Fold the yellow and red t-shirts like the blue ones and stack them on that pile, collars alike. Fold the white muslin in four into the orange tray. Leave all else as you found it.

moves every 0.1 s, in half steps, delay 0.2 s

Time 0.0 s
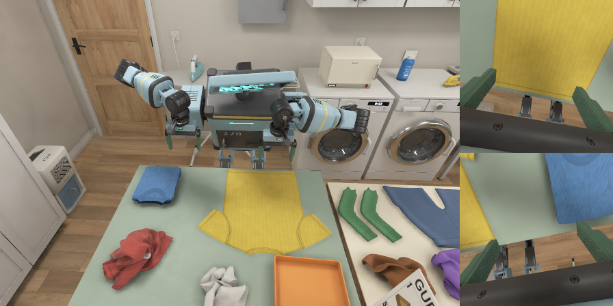C538 R451670469501600500400501507110e392607518 L542670451500600501400500506110e616634464

hold
B499502500
B498508500
B495516500
B493524500
B491529500
B491532500
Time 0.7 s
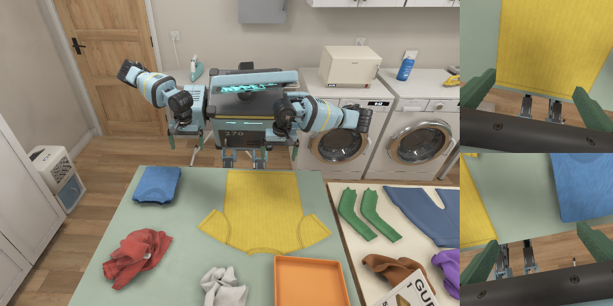C538 R455670470501600500400501507110e395607519 L546671452500600501400500506110e619634465

B491532500
B491530500
B492525501
B494518501
B497510500
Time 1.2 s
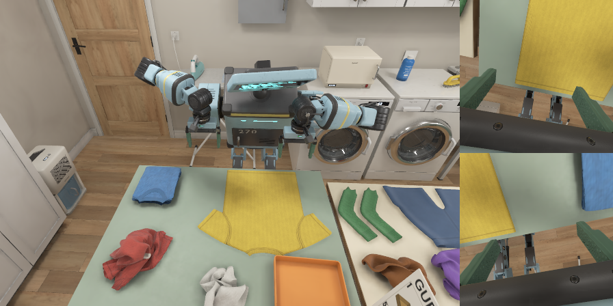C538 R472670474501600500400501507110e411607523 L564671456500600501400500506110e636634469

hold
hold
hold
hold
hold
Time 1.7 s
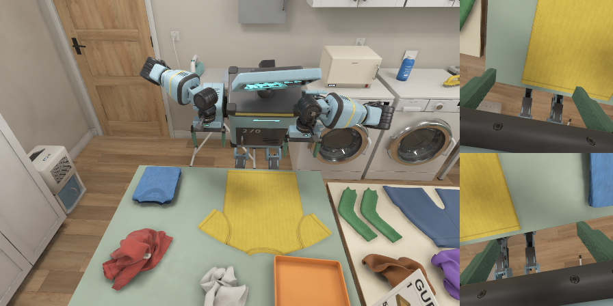C538 R476670475501600500400501507110e417607524 L567671457500600501400500506110e641634470

hold
hold
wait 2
R500500500500504497500
R501498498499510492500
R502498497500518487500e492504514
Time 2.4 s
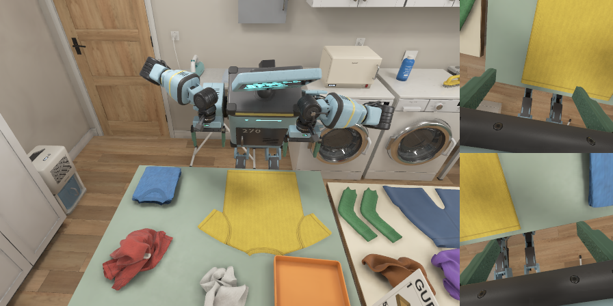C538 R476670475501600500400501507110e417607524 L567670457500600501400500506110e641634470

R504496495499524484500
R506494495499528479500e484510523
R506492492500534474500e481514528
R506488489500540470500e478516531
R507484488503546464500e474522533
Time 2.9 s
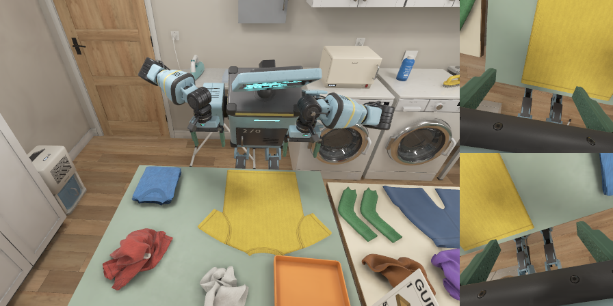C538 R477668474516599498405516527110e414609528 L567671457500600501400500506110e641634470

R508480483505552458500e472528536
R506476476505556454500e471532538
R504470472508558448500e471538538
R500462467512562441500e471544538
R497456462516564437500e469550537
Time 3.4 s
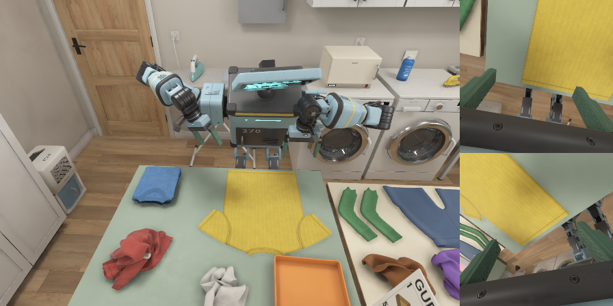C538 R479663469548587487439544566110e407615537 L567670457500600501400500506110e641634470

R490452457520564432500e470554532
R483448454523562424500e471560531
R472448448528560418500e472568526
R463448443534558413500
R455452440541554408500
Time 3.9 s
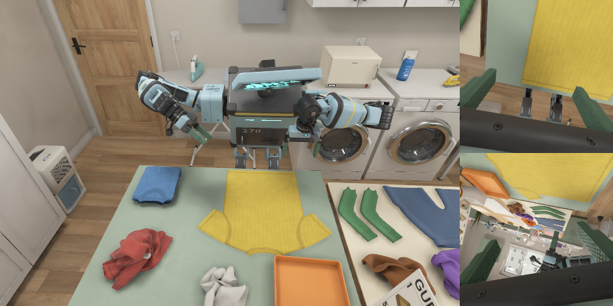C538 R476650458578549462518541590110e399629546 L567671457500600501400500506110e641634470

R448460440543548405500
R442472435547544400500
R440486431551538398500e487580487
R444502429555532396500e490578477
R451518426558526396500e496578466 Le502500501
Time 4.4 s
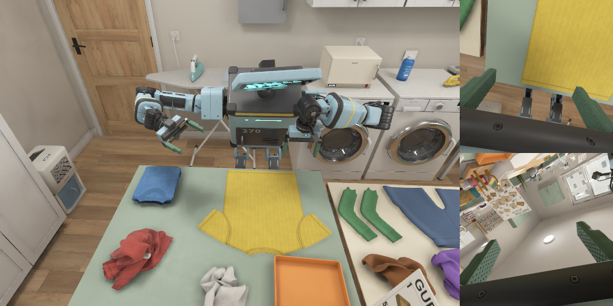C538 R462639441576500435561463570110e393649548 L567670457500600501400500506110e641634470

R462536425560520397500e500574457
R478550424561516398500
R492568423563514402500
R507576425565512406500
R522586426567512410500e518540431
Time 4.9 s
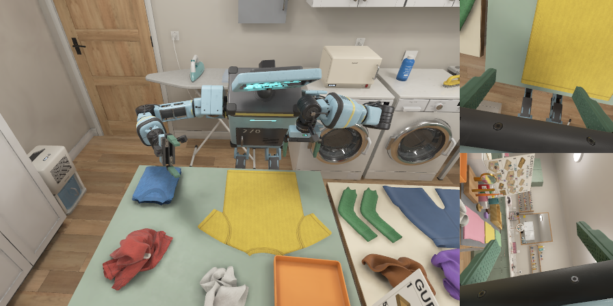C538 R452648421550483415499402519110e393669538 L567670457500600501400500506110e641634470

R533590432568512419500e521524427
R541594441569514427500e525514426
R544594450570518435500e526506427
R545588461567520446500e527494430
R544584473564522456500e527486432
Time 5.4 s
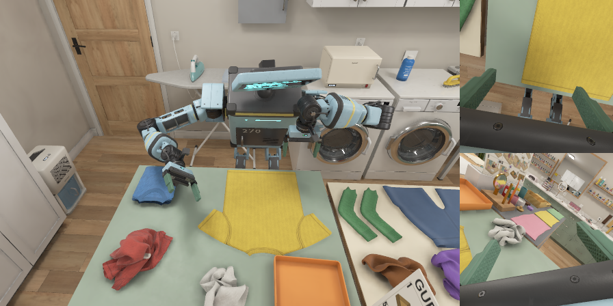C538 R460672402535511407430436467110e398679519 L567670457500600501400500506110e641634470

R539576485561522464500e528478438
R536568495560524471500e527474442
R532558504554524479500e530470445
R529552512552524485500e528466451
R522544517549526490500e527462455
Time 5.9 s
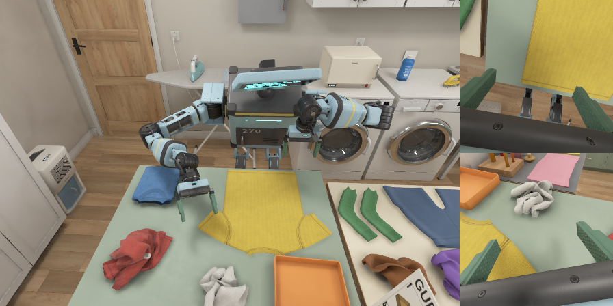C538 R471693398526552419408488462110e406675502 L567671457500600501400500506110e641634470

R516538522544526496500e525462461
R509528525538524499500e527466465
R506520525534522501500e521466473
R503516525530522503500e522466474
R499512524526520505500e517472481
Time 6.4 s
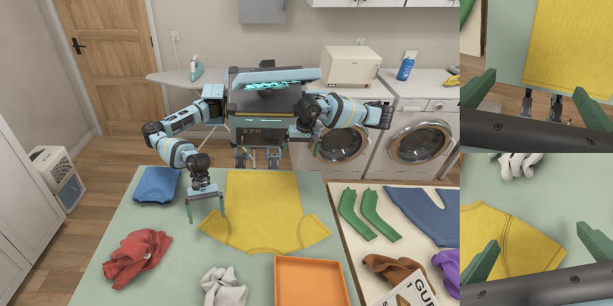C538 R476703403513580442401505484110e413666490 L567670457500600500400500506110e641634470

R497502520522518504500e519468482
R495506519519516505500e517474485
R496498515512514504500e514476488
R497502513510510503500
R498500509508506503500
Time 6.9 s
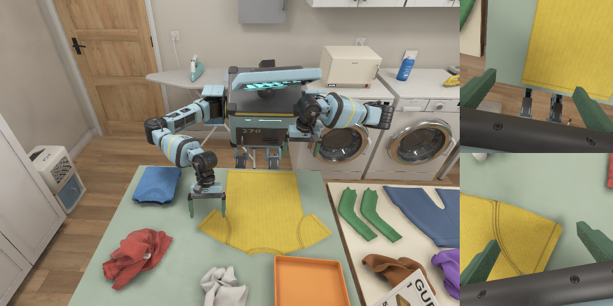C538 R475705409501591459400502502110e418657485 L567670457500600501400500506110e641634470

hold
R499500502
hold
hold
R500500500500500500492 L496502502500500500492
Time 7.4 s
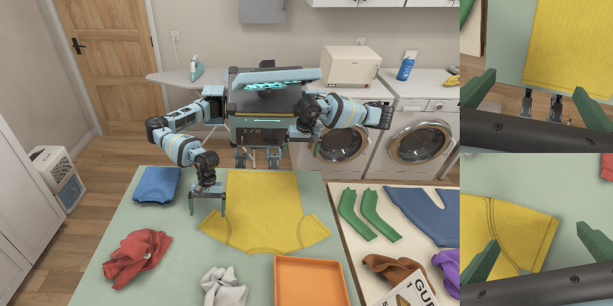C538 R474706411497593462400500506110e420656484 L567670457500600501400500506110e641634470

R500502500 L469518514
R500506500500500500486 L441534528500500500484
R500508500 L426540534
R500508500500500500492 L426540534500500500492
R500508500 L429540533
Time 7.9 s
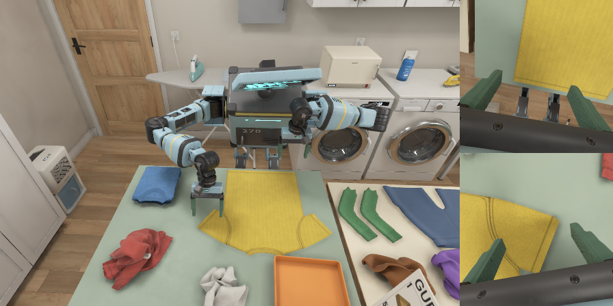C538 R474706411497593462400500506093e420656484 L559675461500600501400500506094e636635467

R500508500500500500492 L429540533499500502492e435500480
R500508500 L427540535e428502482
R500508500500500500492 L427540535500502500491e424504484
R500508500 L427540532e424506487
R500506500501500498492 L429540533500500500492
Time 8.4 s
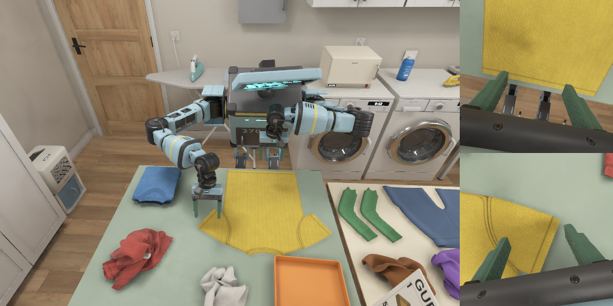C538 R475708411497593462400500506071e420657484 L539686470500600500400500506071e618635461

R500506500 L429540533
R500508500500500500492 L429540533499500502492
R500508500 L427542532
R502506501500500500492 L429540533500500503492
R500506500 L429540533e423514511
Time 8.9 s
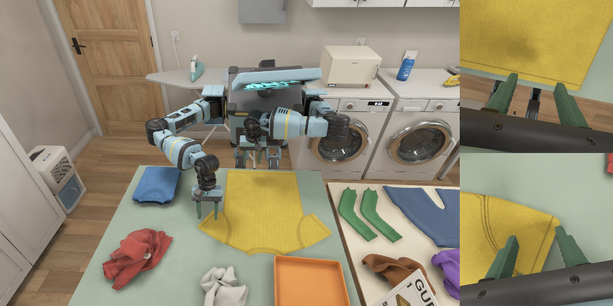C538 R474710411498593463400500506053e420658484 L520697479501600500400501506053e596638458

R500508500500500500497 L431540530500500500496
R500514500 L447546522
R500520500 L467552513499500502497
R500522500 L478554506
R500520500 L481550505
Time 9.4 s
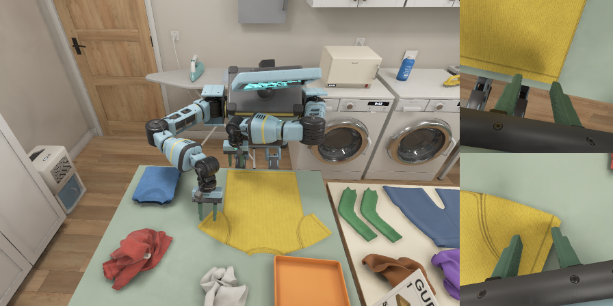C538 R474713411498593463400500506042e420659484 L503709486501600500400501506038e576643461

R500512500 L489532504
R500504500500500500497 L496510502
L500500500
hold
hold
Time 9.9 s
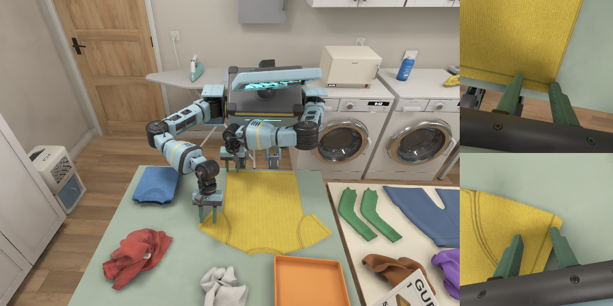C538 R474716411497593463400500506039e420661484 L499717487500600500400500506038e572649461

hold
R501506496 L500506500
R500512490 L500512500
R499516489 L500514500
R499514489 L500512500
R498510493 L500508500
Re501496498
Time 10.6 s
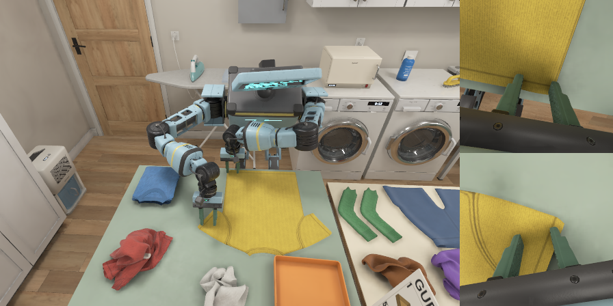C538 R475718409498593463400500506039e421662483 L499719487500600500400500506038e571650461

hold
hold
R500510497500500500495 L501506498500502500495
R502510497500500500490 L504506498500502500490
R505510496 L507506498
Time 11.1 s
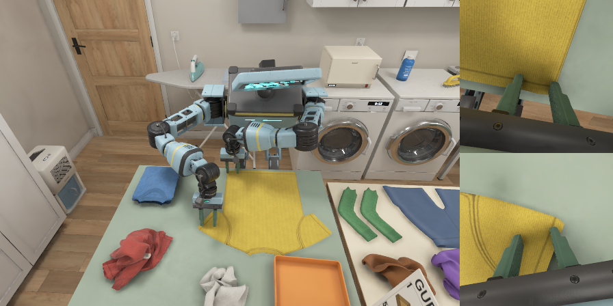C538 R475718409497593463400500506039e421661483 L499719487500600500400500506038e571650461

R506510499500500500490 L507506498500500500490
R508508499501500498490 L508506499501500498490
R506508499501500498496 L506506499502500501497
R508508499 L507506498e504494498
R508508499500500500494 L508506499500500500494e506494499
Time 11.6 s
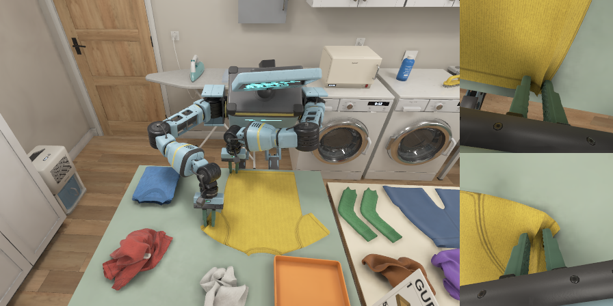C538 R476718408497593462400500506020e422661482 L501719487500600500400500507018e572650461

R508508499 L508504499
R506508499501500498497 L508504499500500500497
R508508499 L508506499
R507508501 L508506499501500498504
hold
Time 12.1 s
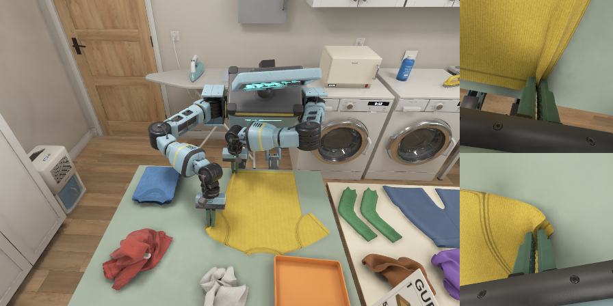C538 R477718408497593462400500506005e423661481 L502719487499600500400499507004e574649460

R503508500
R503508500500500500495 L503504500500500500495
hold
R503508500 L504504498
hold
